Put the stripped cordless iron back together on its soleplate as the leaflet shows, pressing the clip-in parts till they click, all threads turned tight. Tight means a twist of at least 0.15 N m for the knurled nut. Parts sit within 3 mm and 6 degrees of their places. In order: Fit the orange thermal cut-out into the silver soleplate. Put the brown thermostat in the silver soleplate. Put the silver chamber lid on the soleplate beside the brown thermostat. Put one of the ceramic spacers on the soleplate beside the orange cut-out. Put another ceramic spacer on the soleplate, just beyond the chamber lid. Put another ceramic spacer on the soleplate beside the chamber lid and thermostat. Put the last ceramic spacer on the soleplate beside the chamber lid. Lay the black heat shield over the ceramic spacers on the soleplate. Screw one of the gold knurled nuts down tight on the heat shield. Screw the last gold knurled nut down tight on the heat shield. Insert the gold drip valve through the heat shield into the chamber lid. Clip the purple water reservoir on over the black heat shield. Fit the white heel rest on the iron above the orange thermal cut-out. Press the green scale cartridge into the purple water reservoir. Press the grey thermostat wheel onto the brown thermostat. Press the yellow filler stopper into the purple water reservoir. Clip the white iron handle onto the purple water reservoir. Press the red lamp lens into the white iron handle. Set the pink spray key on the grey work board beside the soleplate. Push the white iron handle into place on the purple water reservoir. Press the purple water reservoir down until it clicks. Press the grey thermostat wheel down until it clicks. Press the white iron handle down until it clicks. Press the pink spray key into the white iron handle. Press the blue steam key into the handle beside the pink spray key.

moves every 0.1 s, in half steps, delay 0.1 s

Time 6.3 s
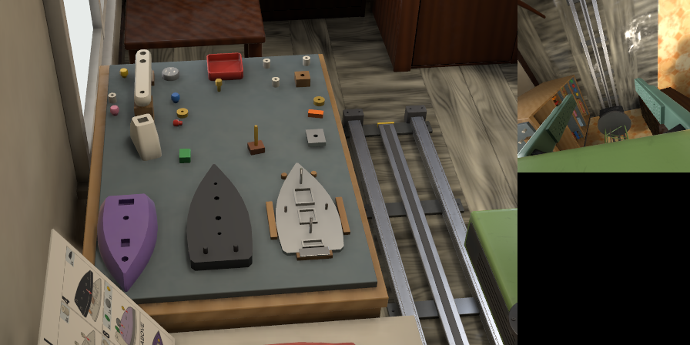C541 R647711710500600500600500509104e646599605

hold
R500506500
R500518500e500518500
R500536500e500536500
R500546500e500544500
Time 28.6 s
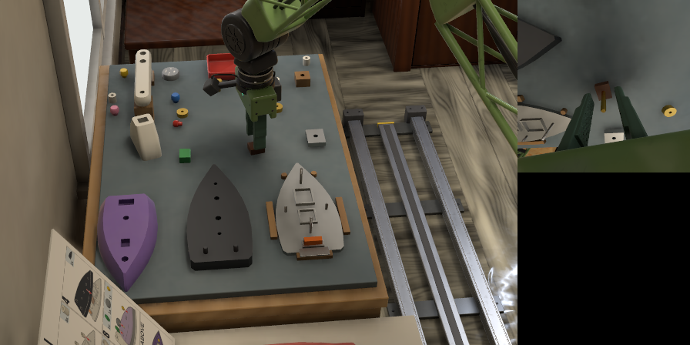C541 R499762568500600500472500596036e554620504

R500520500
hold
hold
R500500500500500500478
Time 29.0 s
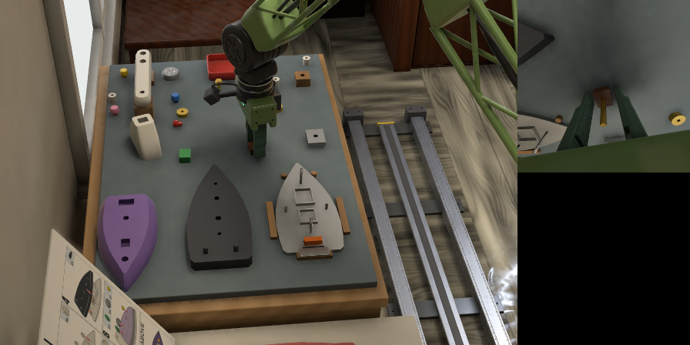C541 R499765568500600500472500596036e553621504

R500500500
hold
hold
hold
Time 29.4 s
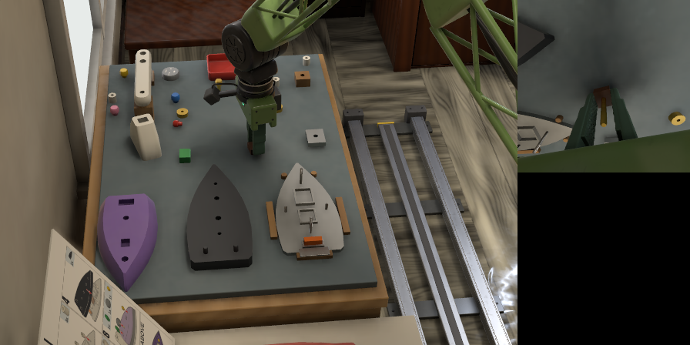C541 R499765568500600500472500596023e553621504

hold
hold
hold
R503474492500496500500
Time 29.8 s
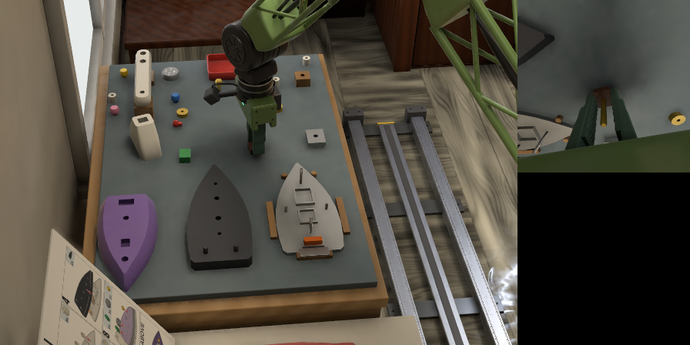C541 R499765568500600500472500596023e553621504

R508450483501488502500
R514448472501478502500
R517468463500468500500
R517480458499464498500
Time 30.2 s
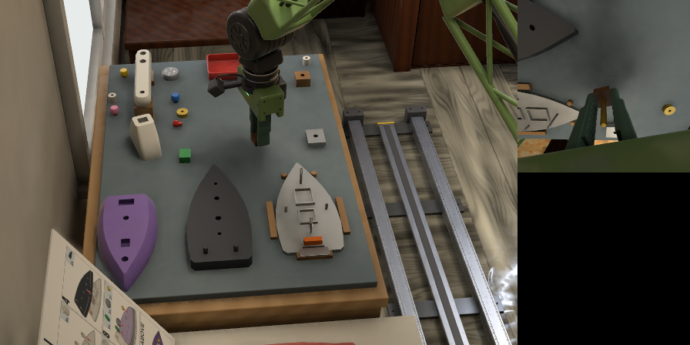C541 R502755562499600500457499590023e557613498

R520484459499464498500
R520492459500462500500
R521494456500462500500
R521494456500464500500
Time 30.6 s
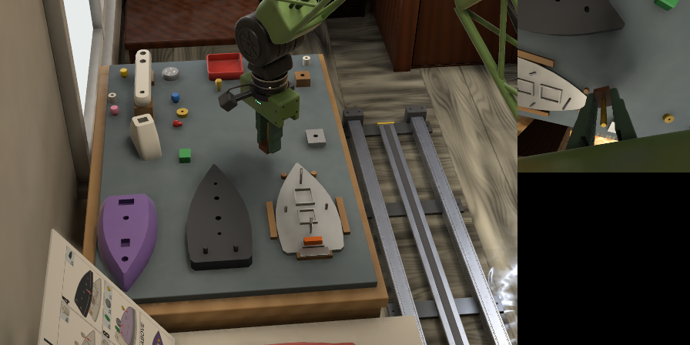C541 R506753552500600501433499574023e560606492

R520496459500464500500
R519498457499464498500
R519498457499464498500
R521500456500464500500
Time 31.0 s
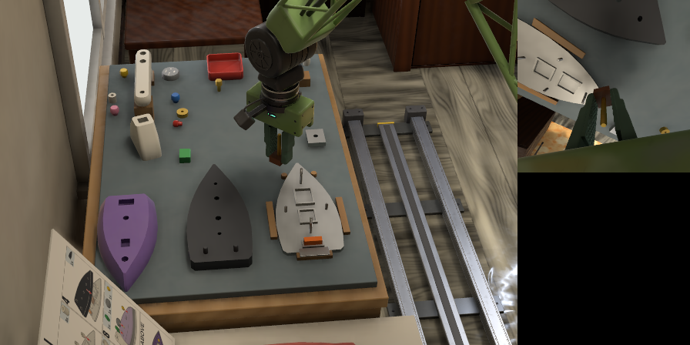C541 R510752543500600501415500552023e562602487

R521502456498464501500
R519500457498462501500
R520502459500462500500
R521504456500464500500
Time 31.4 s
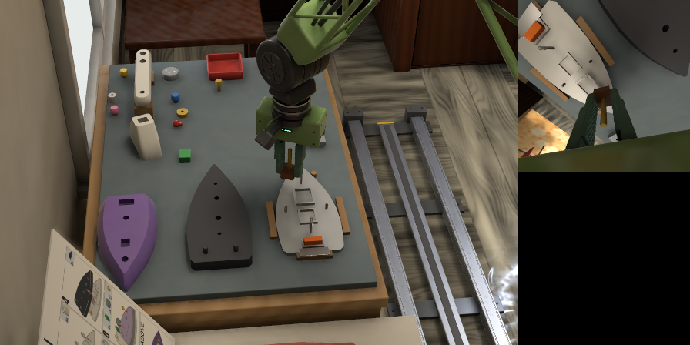C541 R515753533499600500403499526023e564598482

R521504456500464500500
R520506455499464498500
R520512455499466498500
R518520460500476500500
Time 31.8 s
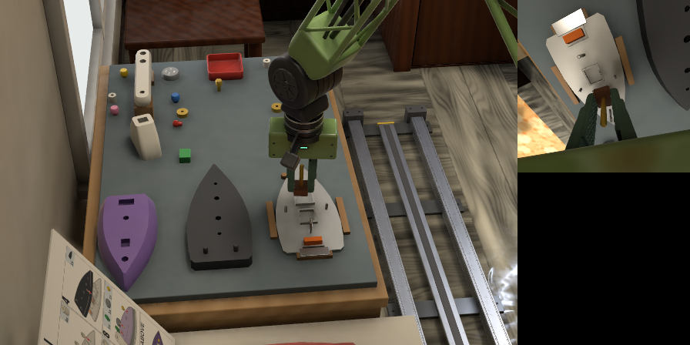C541 R519755523500600500400500498023e564595478

R515524470500486500500
R508522483
R500516496
R500506500
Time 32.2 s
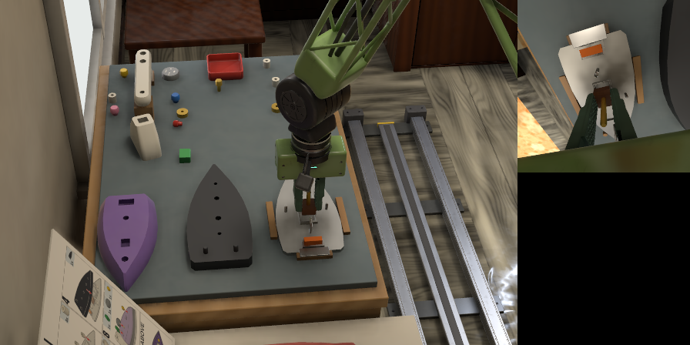C541 R521759519500600500400500492023e563596478

hold
hold
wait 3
R500508500500498500500
R500514500
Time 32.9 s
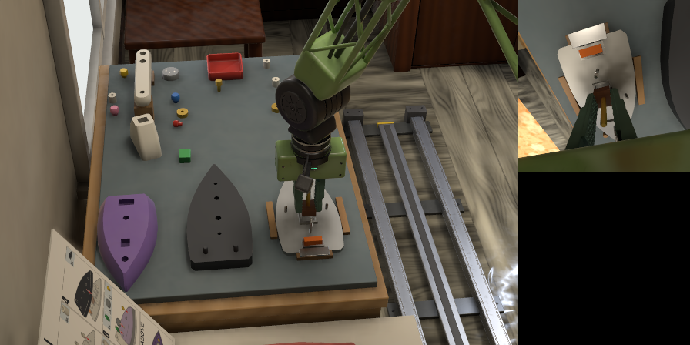C541 R521759519500600500400500492023e562596479

R498516501
R500514500
hold
R500502500
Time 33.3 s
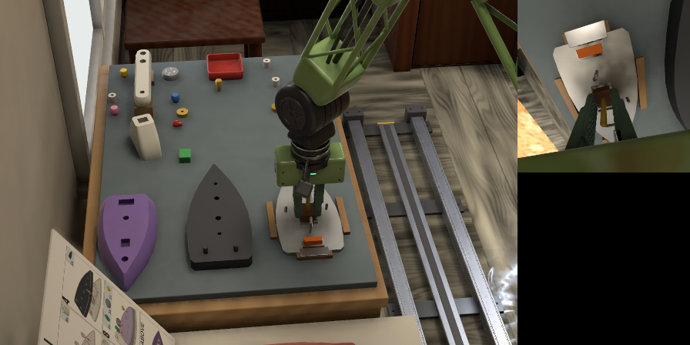C541 R521763519500600500400500491023e561598480

hold
hold
R500500500500500500510
hold
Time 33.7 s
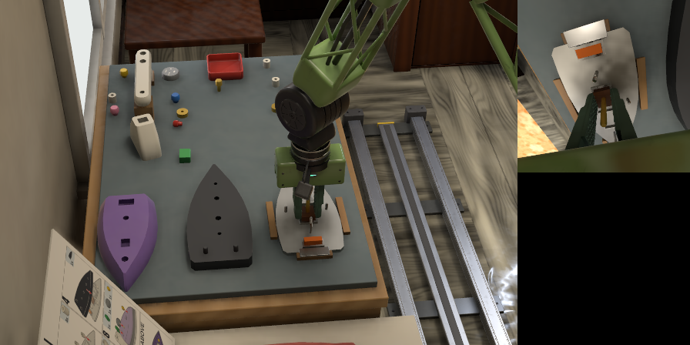C541 R521763519500600500400500491025e561598480

hold
hold
R500486500
R500460500
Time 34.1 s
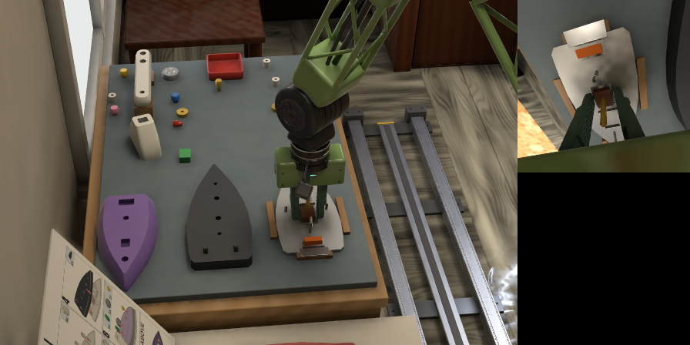C541 R521762519500600500400500491033e561597480

R503446518
R507448551
R508464581500500500511
R512478595
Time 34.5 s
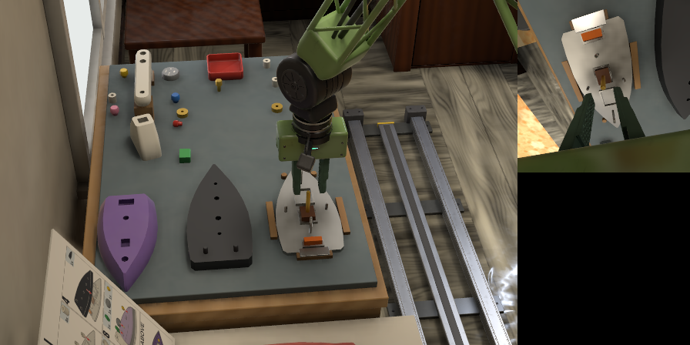C541 R522751529500600500400500491034e568594480

R512492601
R511498602
R510502600
R512504601
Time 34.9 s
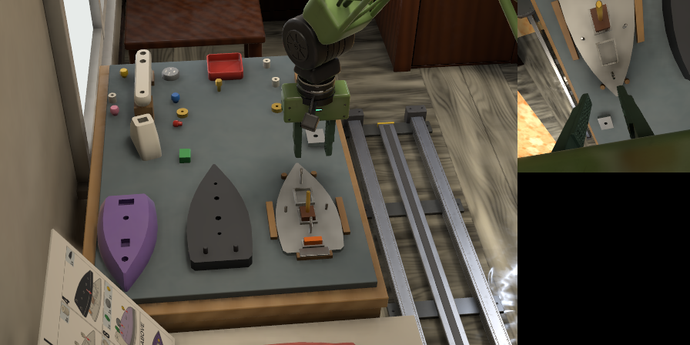C541 R525750552500600500400500491044e571599492

R512512599
R510522596
R508528575
R506530545
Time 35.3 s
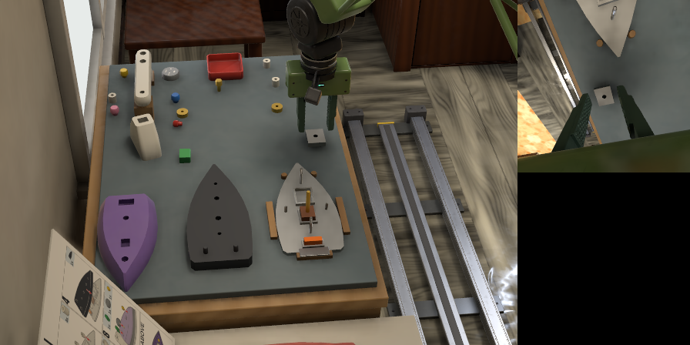C541 R527754572500600500400500491044e573608504

R502528519
R501520506
R501510502
hold
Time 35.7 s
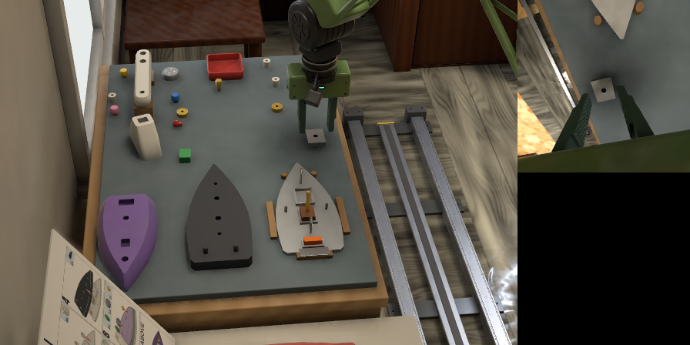C541 R528759575500600500400500491044e572612508

R499500498
hold
hold
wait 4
R500514500
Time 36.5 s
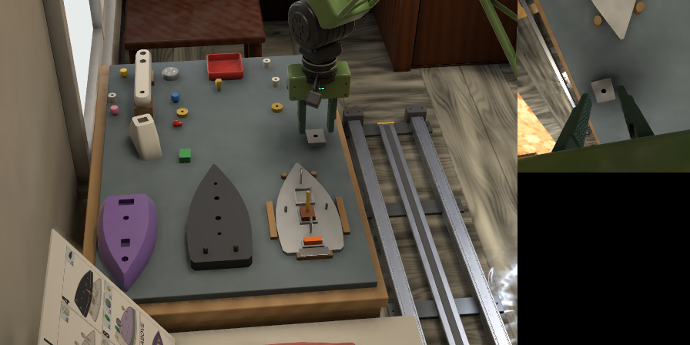C541 R528759574500600500400500491044e572611507

R500526500498502501500
R500528500
R502520499
hold
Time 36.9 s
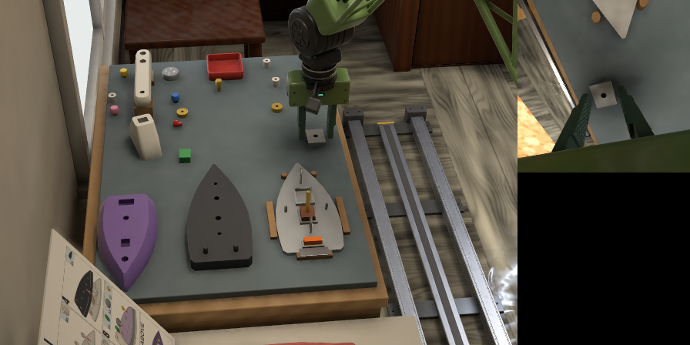C541 R528763574500600499400500492044e570614510

R500504500
R500500500500500500480
hold
hold
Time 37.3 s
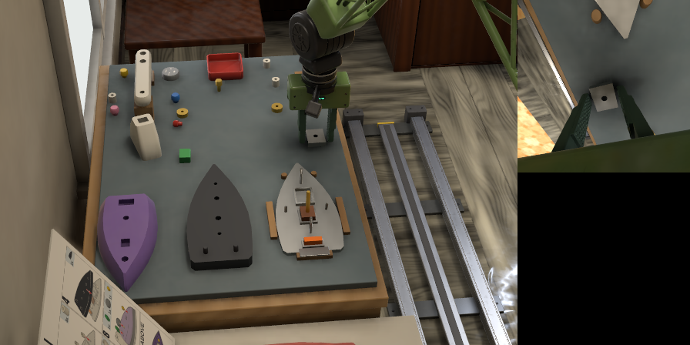C541 R528764574500600499400500492039e570615510

hold
hold
hold
hold
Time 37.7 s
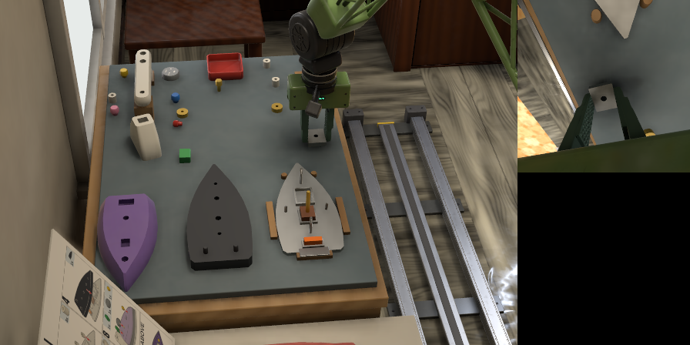C541 R528764574500600499400500492033e570615510

hold
R499472498
R498446490
R494432466
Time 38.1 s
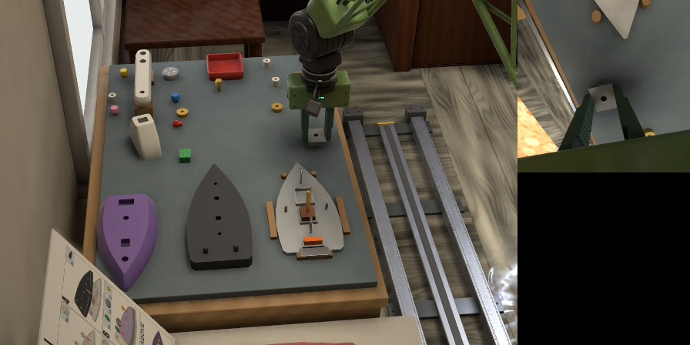C541 R528760574500600499400500492033e572611507

R488440440
R485460417
R483484403
R481498399
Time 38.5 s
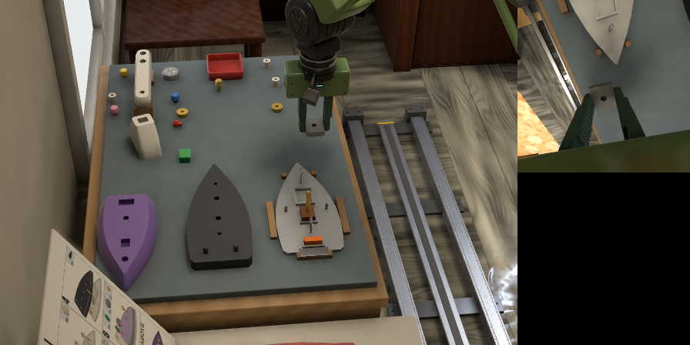C541 R525750559500600500400500492033e572601494

R483502399
R485512402
R485524413
R489532444
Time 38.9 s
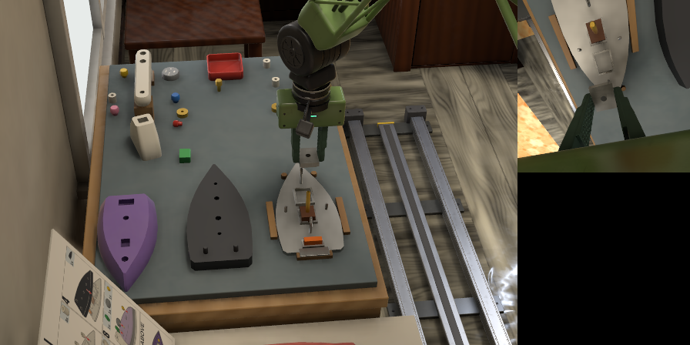C541 R521751537500600500400500492033e567596484

R494534476
R498528494
R499516498
hold
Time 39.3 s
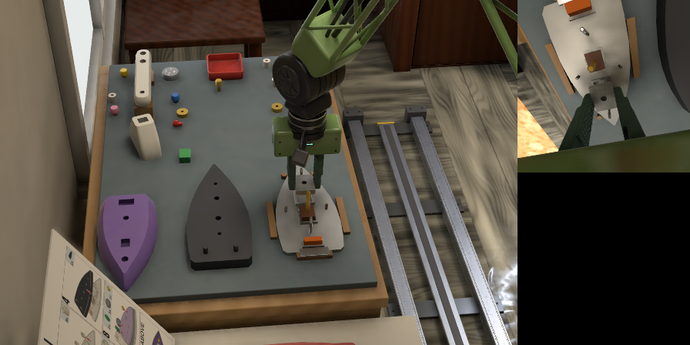C541 R520758532500600499400500492033e564599485

hold
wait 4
R500508500499498498500
R500516500
R500520500
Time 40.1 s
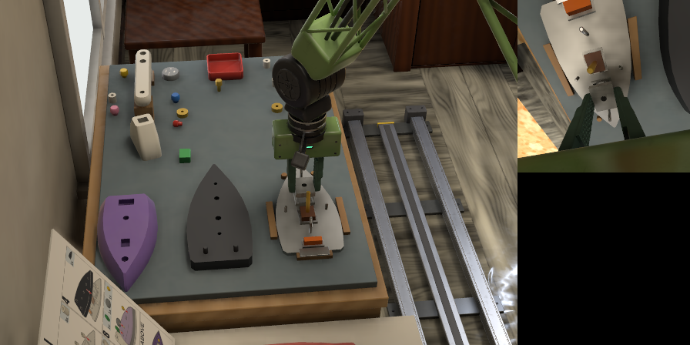C541 R520759532500600499400500491033e563600486

R502516499
R500508500
hold
hold
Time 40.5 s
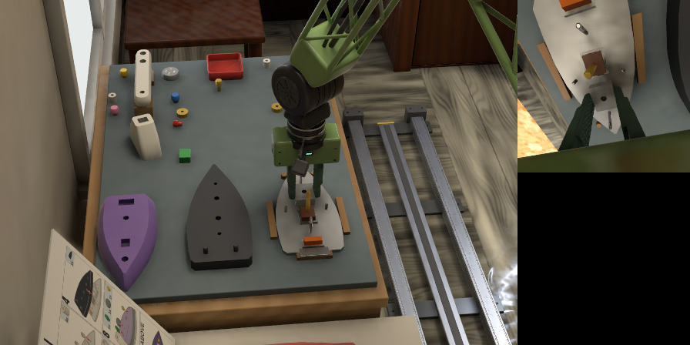C541 R520762532500600499400500491033e562601487

R500502500500500500510
R500502500500500500509
hold
hold
